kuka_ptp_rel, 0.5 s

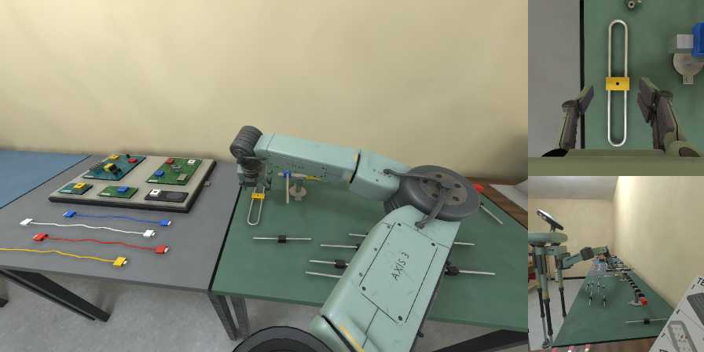R joints 40 107 -81 118 -93 83 73, 708 166 72, 39 5 -92, 13 -99 0, 72. Torso joints 607. Base. Camera 240 21 500, 77 19 -61, 24 -97 0

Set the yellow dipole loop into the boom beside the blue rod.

PTP_REL {A1 -0.14, A2 -1.65, A3 -3.23, A4 0.62, A5 -3.18, A6 -1.78, A7 0.80}
GRIP(60.9)
